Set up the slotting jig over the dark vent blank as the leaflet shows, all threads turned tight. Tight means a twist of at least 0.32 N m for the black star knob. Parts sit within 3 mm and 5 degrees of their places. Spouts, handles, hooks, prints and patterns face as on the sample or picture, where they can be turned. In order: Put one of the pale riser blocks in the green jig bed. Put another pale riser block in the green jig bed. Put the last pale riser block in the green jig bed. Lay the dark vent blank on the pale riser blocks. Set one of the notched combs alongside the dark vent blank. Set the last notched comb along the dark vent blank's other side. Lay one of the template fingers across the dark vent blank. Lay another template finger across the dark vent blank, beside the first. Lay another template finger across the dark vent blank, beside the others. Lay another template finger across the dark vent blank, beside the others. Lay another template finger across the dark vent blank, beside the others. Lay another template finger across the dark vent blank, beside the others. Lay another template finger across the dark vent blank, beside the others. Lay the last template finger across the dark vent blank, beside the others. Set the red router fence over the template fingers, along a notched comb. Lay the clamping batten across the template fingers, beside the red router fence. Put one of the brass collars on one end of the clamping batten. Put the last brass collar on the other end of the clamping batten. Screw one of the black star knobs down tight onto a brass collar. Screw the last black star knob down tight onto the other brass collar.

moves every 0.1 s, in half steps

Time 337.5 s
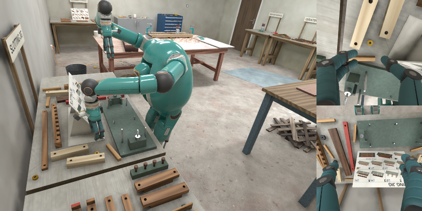C530 R434577531500600499542499409126t500425646i512574647m488574647e416554595 L439644426500600500439501580048t500533646i512468646m488468646e513579437

L471550445497534501500
L470548447499534502500
L473546450500532500500
L477540460498528499500
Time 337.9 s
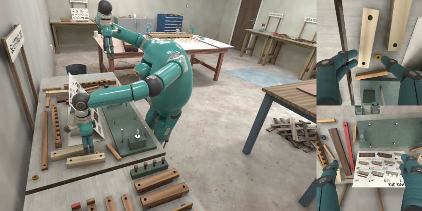C530 R434577531500600499542499409126t500425646i512574647m488574647e416554595 L433655415500600500461500592048t500533646i512468646m488468646e503587441

L481532469497520501500
L487522481497512501500
L494512490497506501500
hold
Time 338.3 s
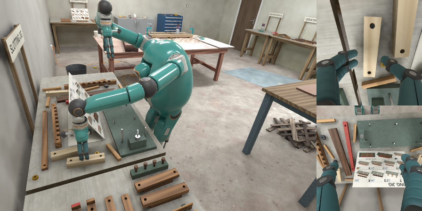C530 R434577531500600499542499409126t500425646i512574647m488574647e416554595 L430660410500600498471502596048t500533646i512468646m488468646e497591444

hold
L500500500500500500500
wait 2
L499508502
L500516504
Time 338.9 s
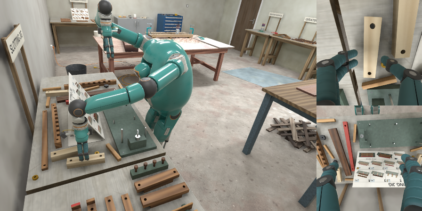C530 R434577531500600499542499409126t500425646i512574647m488574647e416554595 L430662410500600498471502596048t500533646i512468646m488468646e497591445

L502528505501500498500
L500536504
L498536503
L499530502t500496500i500504500m500504500
